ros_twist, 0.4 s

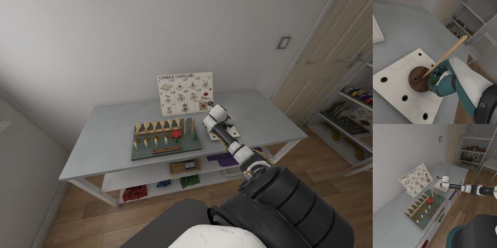R 391 -604 61, 11 -6 -99, -17 -98 4, 17, tips 15 30 125, 24 62 125, 6 63 125, -10 43 56, -22 42 50. Base. Head -36 45. Camera 71 -53 683, 56 -41 -72, -59 -81 1

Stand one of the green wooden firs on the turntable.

twist: {linear: {x: 0.003, y: 0.000, z: 0.003}, angular: {x: 0.00, y: 0.00, z: 0.00}}
gripper: {position: 0.003}
thumb: {thumb_x: -0.001, thumb_y: -0.020, thumb_z: 0.005}
index: {index_x: 0.002, index_y: 0.007, index_z: 0.003}
middle: {middle_x: 0.000, middle_y: 0.009, middle_z: 0.005}
ring: {ring_x: 0.000, ring_y: 0.000, ring_z: 0.000}
little: {little_x: 0.000, little_y: 0.000, little_z: 0.000}
cmd_vel: {linear: {x: 0.000, y: 0.000}, angular: {z: 0.000}}
head: {pan: 0.00, tilt: 0.00}
